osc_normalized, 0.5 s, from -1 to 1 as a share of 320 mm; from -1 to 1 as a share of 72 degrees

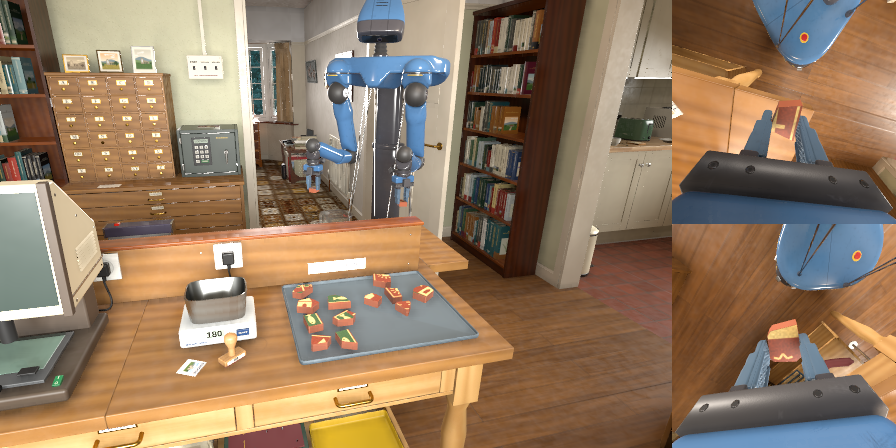R 270 -256 96, 0 0 -100, -13 99 0, 42. L 267 248 96, 0 0 -100, -77 64 0, 34. Base. Camera 2030 921 642, -81 -48 -34, -51 86 0

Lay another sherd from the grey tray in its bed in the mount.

[0.000, 0.000, 0.000, 0.000, 0.000, 0.000, 0.31, 0.000, 0.000, 0.000, 0.000, 0.000, 0.000, 0.48, 0.133, -0.278, 0.084]
